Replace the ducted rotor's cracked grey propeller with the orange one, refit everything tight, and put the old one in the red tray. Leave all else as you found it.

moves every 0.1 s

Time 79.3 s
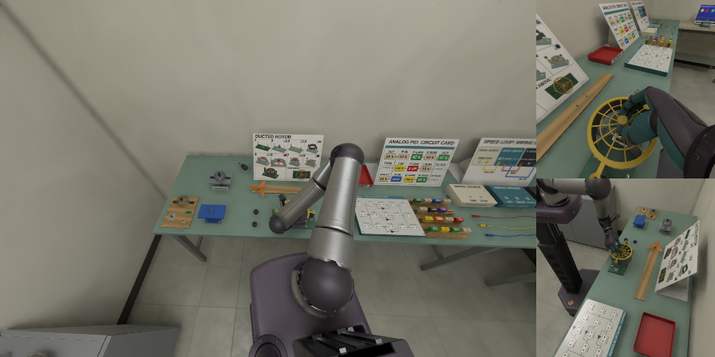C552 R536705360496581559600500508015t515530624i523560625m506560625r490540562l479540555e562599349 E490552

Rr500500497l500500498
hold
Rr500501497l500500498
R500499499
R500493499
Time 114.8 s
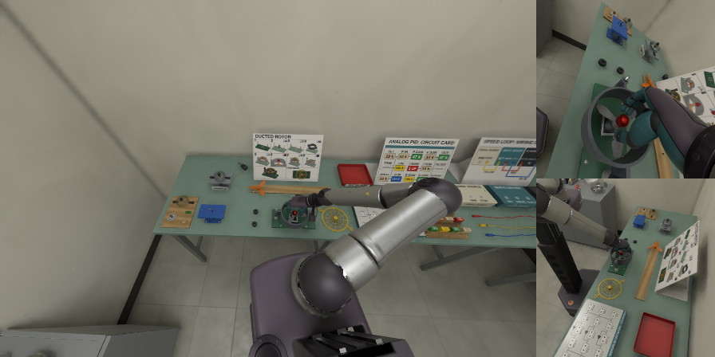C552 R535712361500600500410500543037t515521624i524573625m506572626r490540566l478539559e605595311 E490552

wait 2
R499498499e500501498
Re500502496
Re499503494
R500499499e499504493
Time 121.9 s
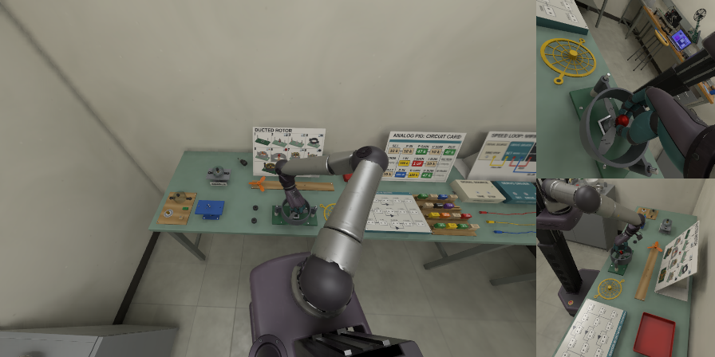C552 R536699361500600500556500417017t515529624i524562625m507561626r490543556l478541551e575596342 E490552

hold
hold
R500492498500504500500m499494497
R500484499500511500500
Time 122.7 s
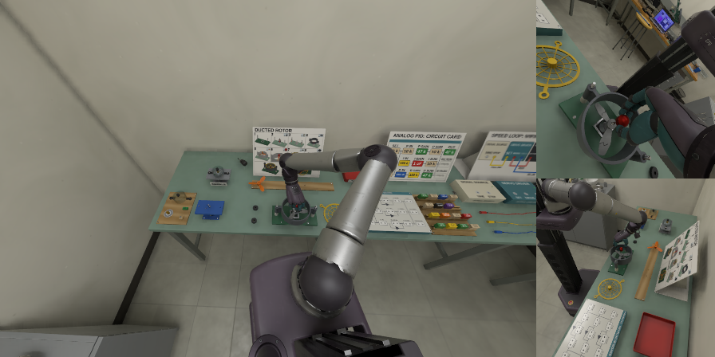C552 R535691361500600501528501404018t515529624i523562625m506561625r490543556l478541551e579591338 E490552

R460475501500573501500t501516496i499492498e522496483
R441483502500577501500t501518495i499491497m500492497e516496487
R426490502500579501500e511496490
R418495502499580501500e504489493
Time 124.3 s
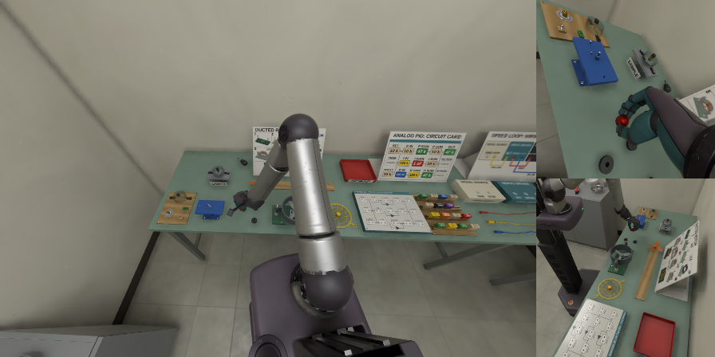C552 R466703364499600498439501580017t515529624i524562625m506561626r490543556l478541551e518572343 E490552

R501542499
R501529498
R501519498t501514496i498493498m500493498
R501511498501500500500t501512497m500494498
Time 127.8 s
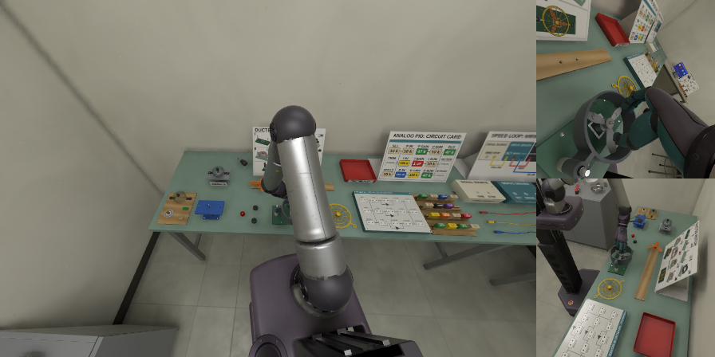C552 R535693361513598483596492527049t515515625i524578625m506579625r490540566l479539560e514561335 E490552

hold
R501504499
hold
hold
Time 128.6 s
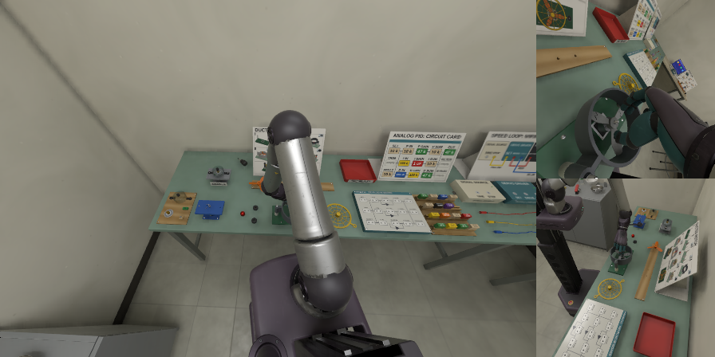C552 R536699361513598484597491524040t515519625i524574625m506574625r490540566l479539560e513564338 E490552

R502524500t500505500i500495500m500495500
R501518499t500504500i500495500m500496500
R501512499t500504500i500495500m500495500
Rt500505500i500495500m500496500
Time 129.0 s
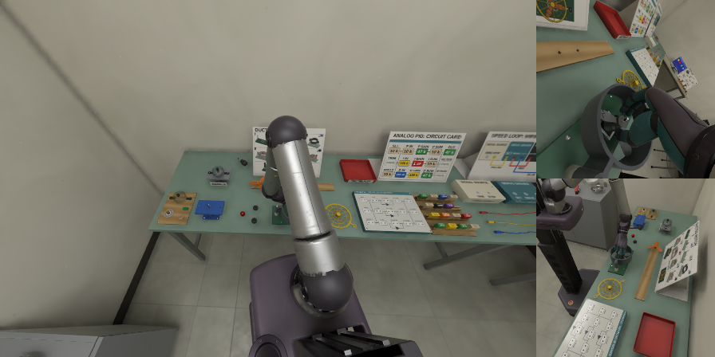C552 R536704361513598484597491523029t515524625i524567625m506568625r490540566l479539560e511570341 E490552

Rt500505500i500495500m500496500
Rt500505500i500495500m500496500
Rt499505500i500494500m500496501
Rt499506500i500494500m500496501
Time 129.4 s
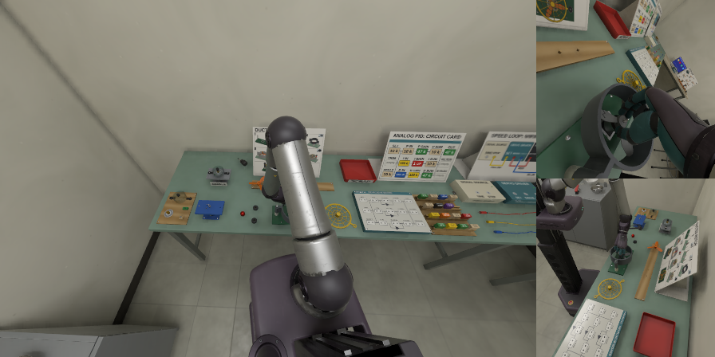C552 R536704362513598484597491523021t515527625i524562626m506564625r490540566l479539560e511570341 E490552

Rt500501499i500494499m500495500
Rt500501499i499498499m500494500
Rm500495500
R500501499m500495500
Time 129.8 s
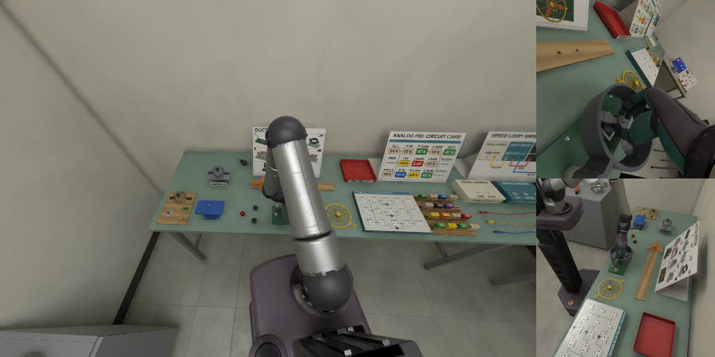C552 R536704362514598484597490523019t515526625i524560625m506559625r490540566l479539560e511570341 E490552

Rt500505499i500498499m500500499
Rt500509498i499496499m500499499r500500499l500501499
Rt501513497i499494499m500496498r500500497l501500497
R500500499t501513497i499493498m500495498l501500497
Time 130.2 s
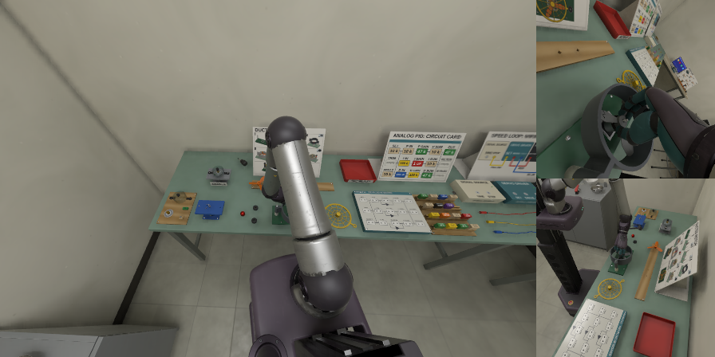C552 R536704362513598484597491523017t515528624i524560626m506559625r490540564l479539558e511570341 E490552

R500493499r500500497l501500497
R500485499m500494498r500500497l500500497
R501474499t501510497m500495498r500500497
R501467499t501509498i499495499m500496499r500500497l500500498
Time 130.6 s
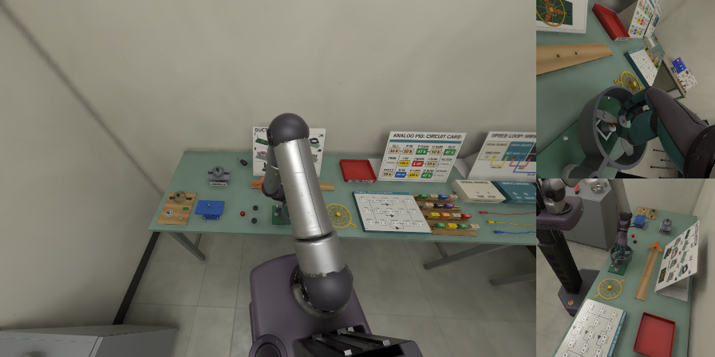C552 R536700361513598484597491523016t515528624i524560625m506559625r491540560l479539554e512567339 E490552

R501463499500499501500r500500497l500501498
R505461498500498501500
R520462495500497500500t501509498r499501498l500501499
R538466491500495500500e519468475
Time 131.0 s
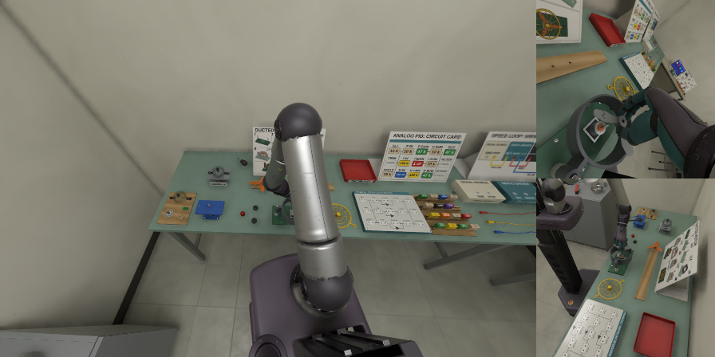C552 R539688361513598484596491525016t515528624i524560626m506559625r490541558l479540552e517557333 E490552

R557475490501493500500e521474480
R570486491501491500500r500502499l500501499e522482486
R577494495502489500500
R579498502502487500500
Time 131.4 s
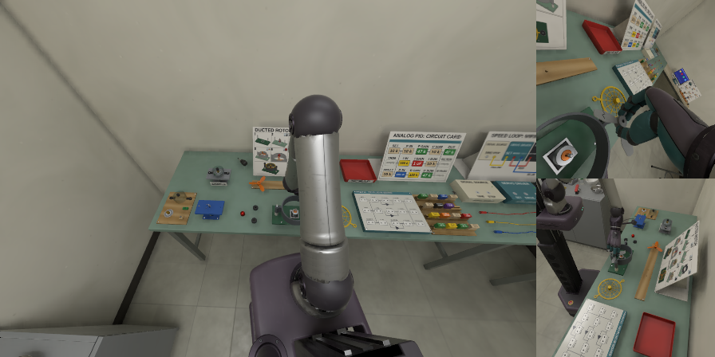C552 R559683359514598487593491535016t515528624i524560626m506559625r490542557l478541551e523551328 E490552

R577499510502485500500t501511497i498494497
R575499519502483500500t501512497i498493497m500495498r500501499
R572499528502481499500
R570499535502479499500
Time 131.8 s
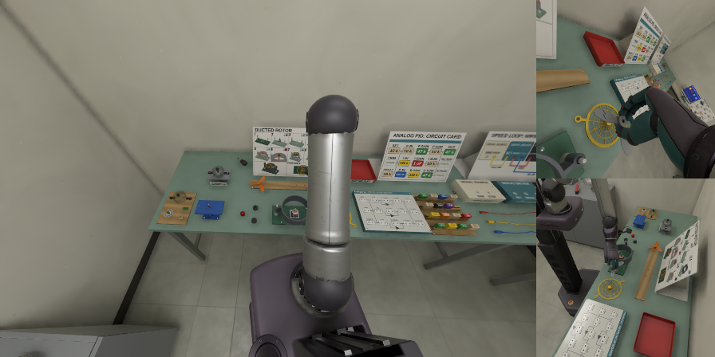C552 R579683364516598491587490548016t515528624i524560625m506559625r490543556l478541551e532551329 E490552

R566499542503478498500
R562499548503477498500
R559499553503476497500
R556499557503476497500
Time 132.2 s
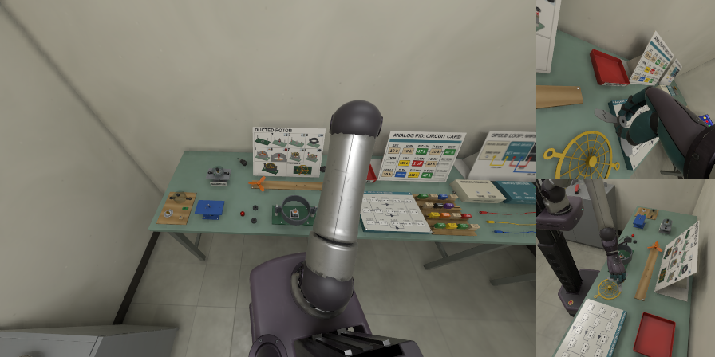C552 R601683381519598498571488570016t515528624i524560625m506559625r490543556l478541551e546556332 E490552

R553499559503476497500
R551499562503477497500
R550498563503478496500
R548498565503479496500
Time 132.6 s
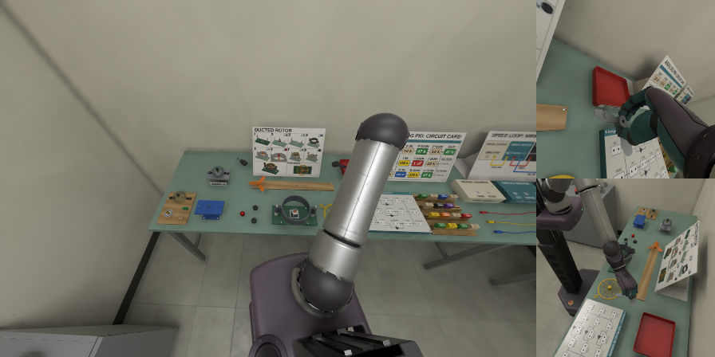C552 R617684399522597504551485585016t515528624i524560625m506559625r490543556l478541551e563563332 E490552

R547499565502481496500
R546501566502484496500
R544507566502486497500
R541515563502488497500
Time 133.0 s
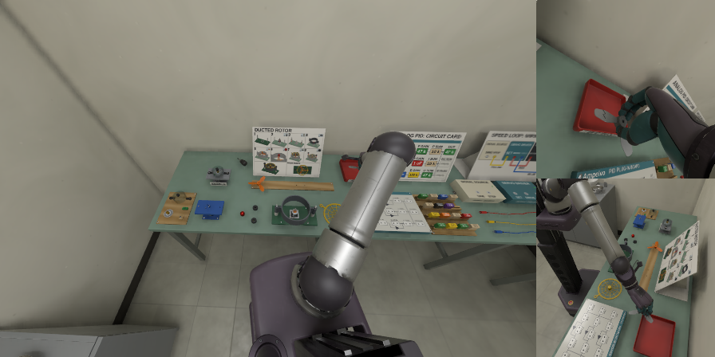C552 R630684417524597508537483591016t515528624i524560625m506559625r490543556l478541551e576576333 E490552

R534525553502490498500
R526533540502492498500
R516534525
R508531514502496499500
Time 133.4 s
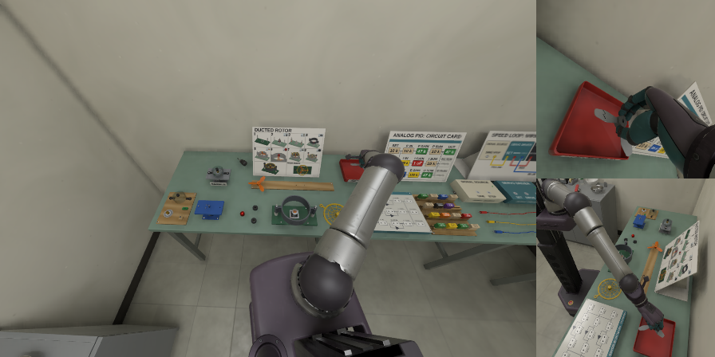C552 R640695432525596511527482595016t515528624i524560625m506559625r490543556l478541551e584598336 E490552

R502522507
R500514502t501511498i499494499
R499507500t501509498i499495499m500496498
hold
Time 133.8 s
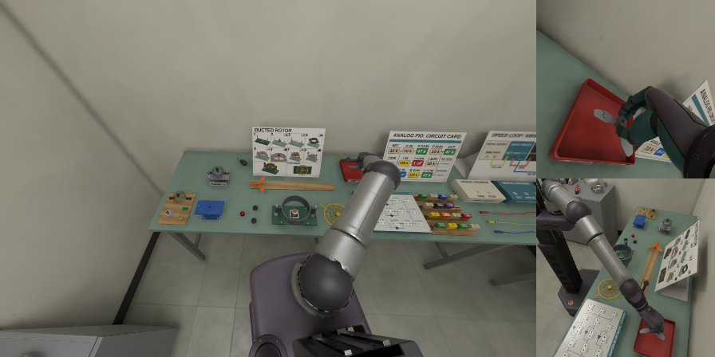C552 R640700433525596513525481595016t515528625i524560626m506559625r490543556l478541551e586605336 E490552

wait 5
R499498499
hold
hold
R500506501502500498500
R501515502503499497500
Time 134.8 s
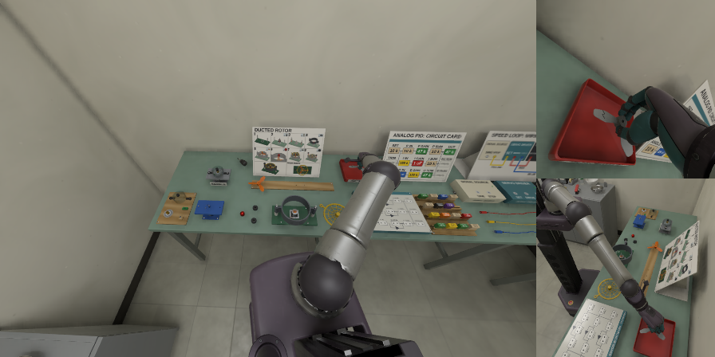C552 R640700433526596513525480595016t515528625i524560626m506559625r490543556l478541551e586606336 E490552

R501526502503499497500
R500533501
R500534500
R499531499
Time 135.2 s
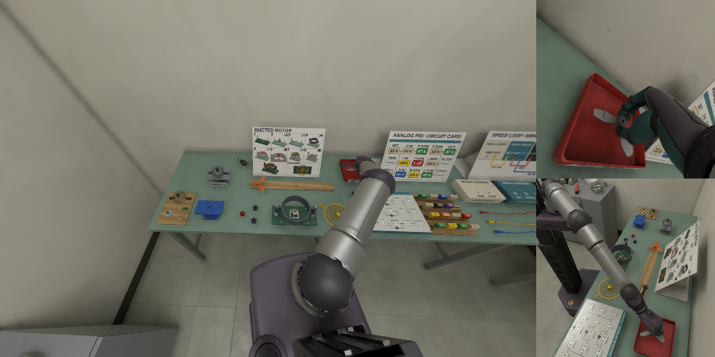C552 R640709434528595516524478594016t515528625i524560626m506559625r490543556l478541551e587615335 E490552

R499523499
R499515499
R499508499
hold
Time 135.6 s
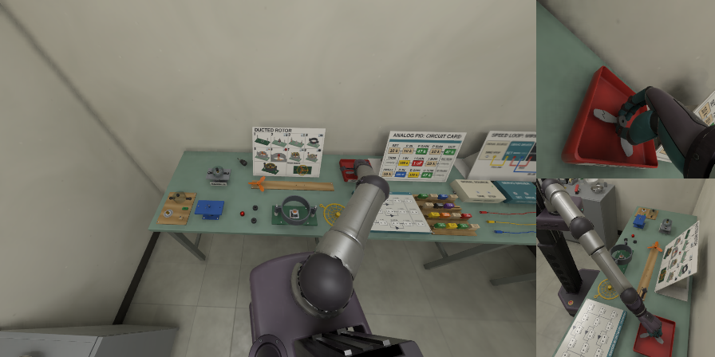C552 R640716434528595516524477594016t515528625i524560626m506559625r490543556l478541551e587622335 E490552

hold
hold
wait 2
Rt500505499i500497499m500499499
Rt500499500i500499500m500499500
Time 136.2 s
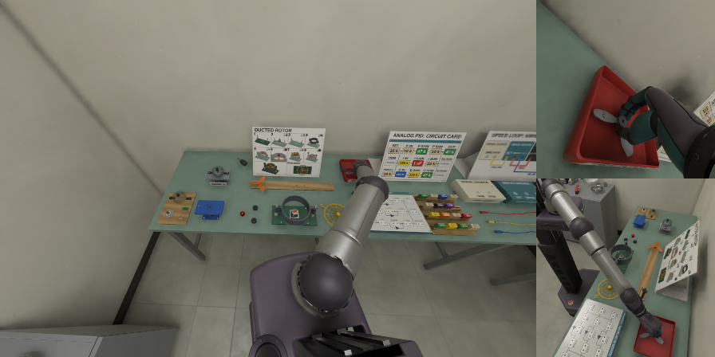C552 R640716434528595516524477594017t515528625i524560626m506559625r490543556l478541551e587623335 E490552

Rt500498500i500502500m500502500
R499498499t500496500i499504500m500504500
R499495499t500490500i500513500m500513500r500499502l500499502
R499489499t500482500i499520499m500520500r500500504l500499504
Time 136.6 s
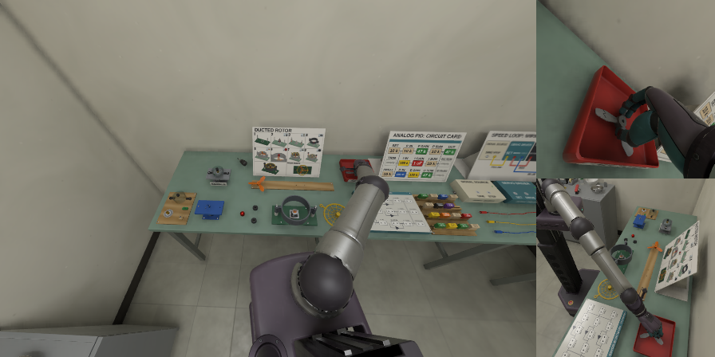C552 R640715434528595516524477594033t515521625i524570626m506569625r490543557l478541552e587622335 E490552

R499475499t500483499i500513499m500514500r500499504l500499503
R499460498t500495500m500506500r500497504l501499505
R498442497t500503500r500497504
R493432494t500506500i500499500r500499505l501499504
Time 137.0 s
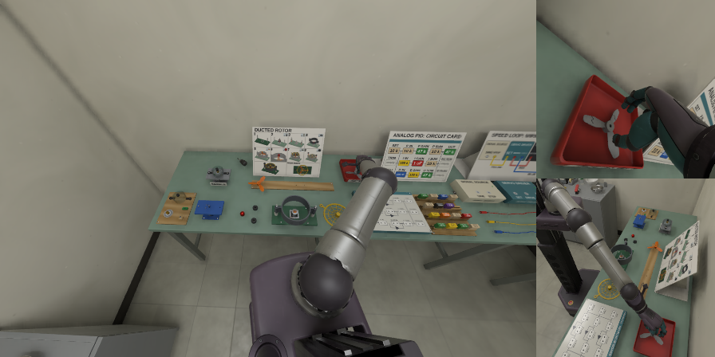C552 R640706434528595516524477594052t515512624i524579625m506579625r490540562l479539557e587612335 E490552

R479435483l500500502
R462448471l500500501
R447467460499500501500
R437483454e480436488
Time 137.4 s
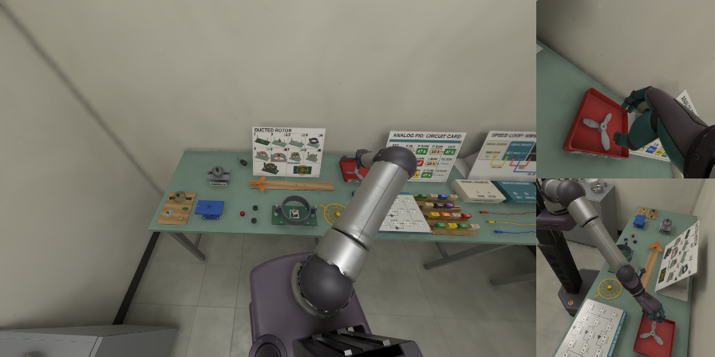C552 R629688427528595516524477594048t515515624i524578625m506579625r490540566l479539559e584588332 E490552

R432493452498500501500e477446490
R429498451e475455493
R428500452498500501500e472461495
R427500454497501501500e469466498
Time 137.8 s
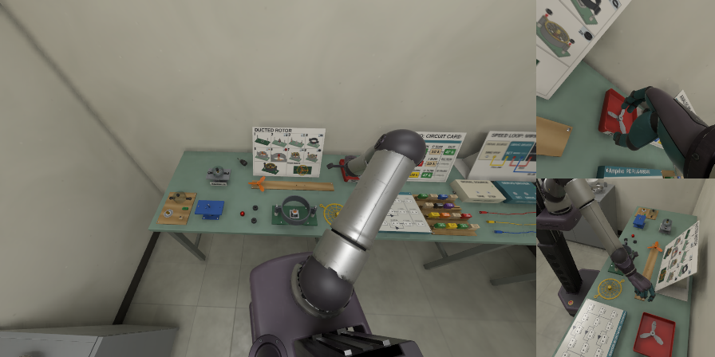C552 R608687412527595515524478595048t515515624i524578625m506579625r490540566l479539559e578572329 E490552

R426500457e466470501
R424500460497500501500
R423501463497500502500
R421501467497500502500
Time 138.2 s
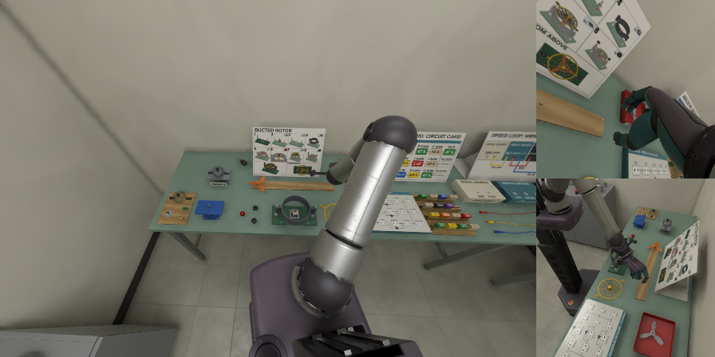C552 R584687401526596513525481595048t515515624i524578625m506579625r490540566l479539559e567563330 E490552

R420500472497500502500
R419499478497500501500
R418499484497500501500e448491509
R417500490497500501500e448494509
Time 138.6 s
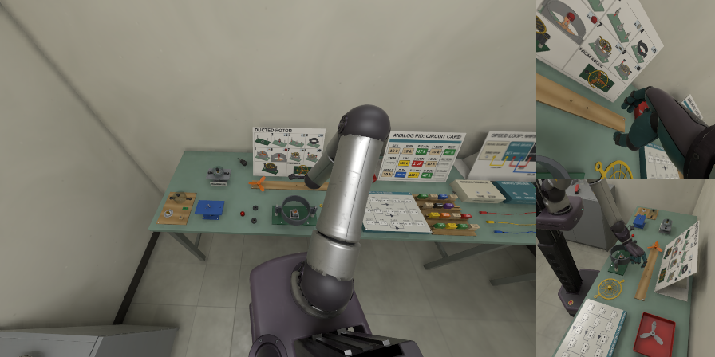C552 R559687395525596510525484595048t515515624i524578625m506579625r490540566l479539559e552559333 E490552

R417500496497500502500e448498508
R417500502497501502500e447500508
R417499508e447504507
R417499514498500501500e450507507
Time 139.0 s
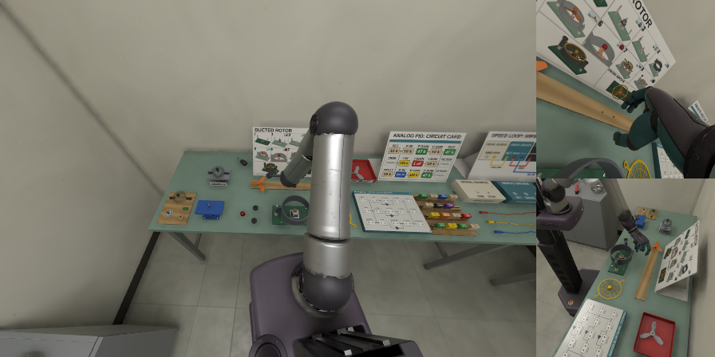C552 R534687396523597507526487596048t515515624i524578625m506579625r490540566l479539559e536558335 E490552

R418500519498500501500e454511508
R420500523498500501500
R421500526498500501500
R422501529498500502500
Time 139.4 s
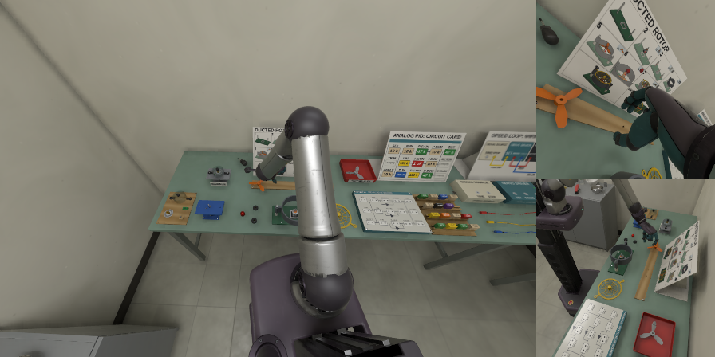C552 R512687402522597506526488596048t515515624i524578625m506579625r490540566l479539559e523562338 E490552

R426510529
R433522528
R449537522499500501500
R466546515
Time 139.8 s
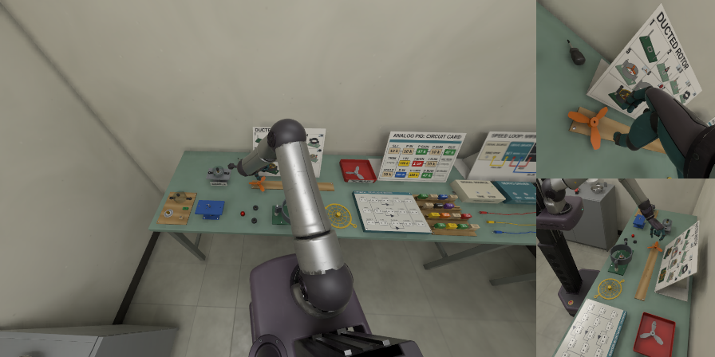C552 R489695412521598504526491596048t515515624i524578625m506579625r490540566l479539559e513574343 E490552

R482546508
R493539503
R498527501
R500517500
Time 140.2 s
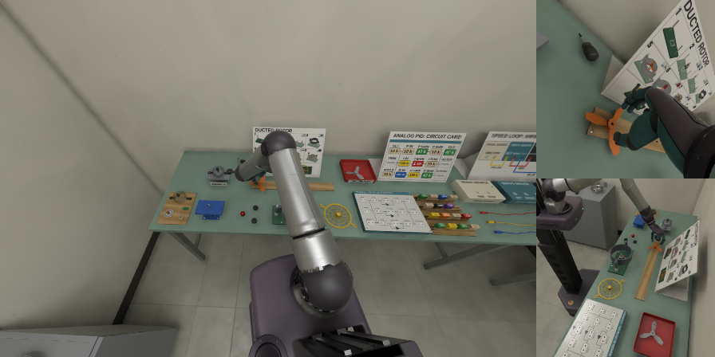C552 R486707413521598503526491596048t515515624i524578625m506579625r490540566l479539559e508586347 E490552

hold
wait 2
R501500499
hold
hold
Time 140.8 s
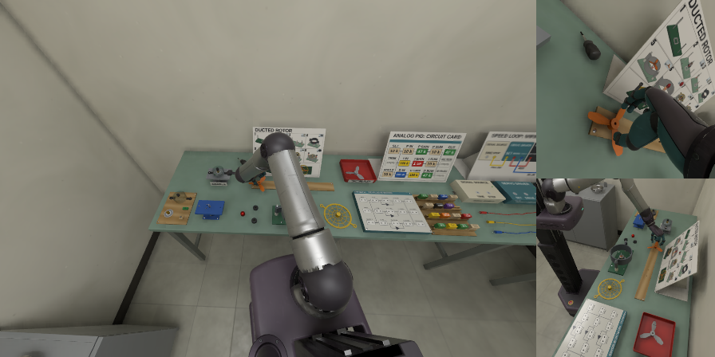C552 R486708413521598504526491596048t515515624i524578625m506579625r490540566l479539559e508588348 E490552

hold
hold
R503500499
hold
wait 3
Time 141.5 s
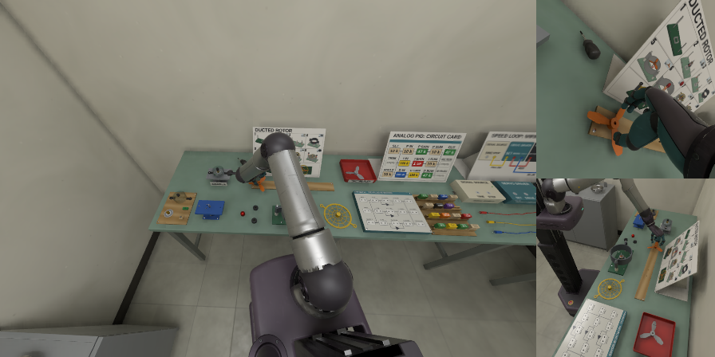C552 R486708413521598504526491596048t515515624i524578625m506579625r490540566l479539559e508588348 E490552

R503506499500502500500t500505500i500495500m500495500
R504513499500503500500
R504518499i500496500m500495500
R502518499t500504500i500496500m500495500
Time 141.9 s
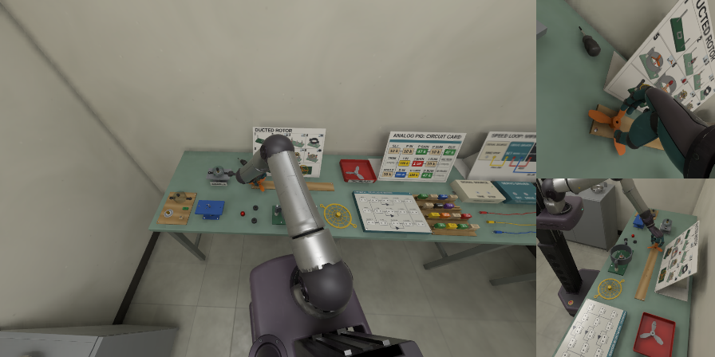C552 R487712413521598503528491595039t515520624i524573625m506574625r490540566l479539559e507590348 E490552

R501514500500501500500i500496500m500495500
R501509499t500504500i500496500m500495500
Rt500504500i500496500m500495500
Rt500504500i500496500m500495500
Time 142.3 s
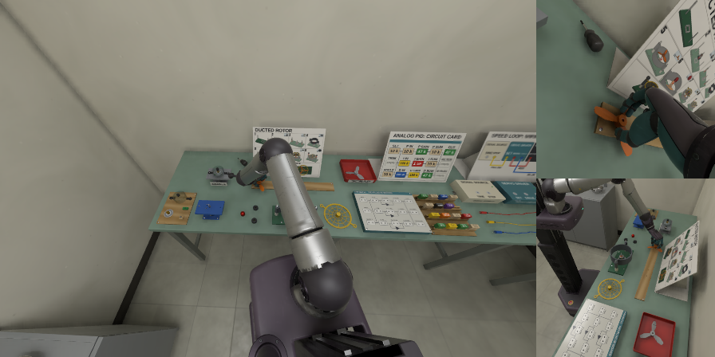C552 R487715413521598503529491595029t515524624i524569625m506567625r490540566l479539559e507594349 E490552

Rt500504500i500496500m500495500
R501501499t499504500i500496500m500495500
Rt499505500i500495500m500495500
Rt499505500i500495500m500495500
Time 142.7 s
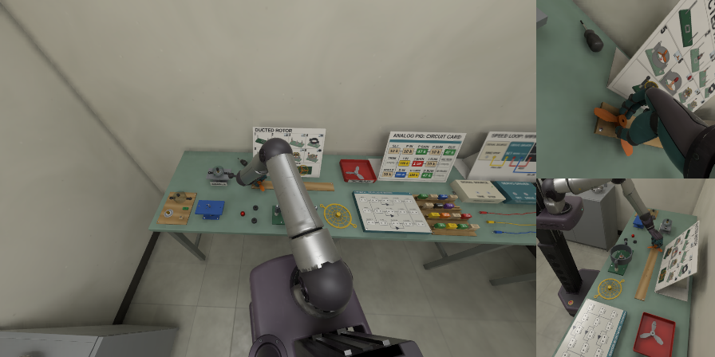C552 R487715414521598503529491595022t515527625i524565625m506562625r490540566l479539559e507594349 E490552

Rt500506500i500495500m500495500
Rt500502500i500494500m501500500
Rt500502499i499494500
hold
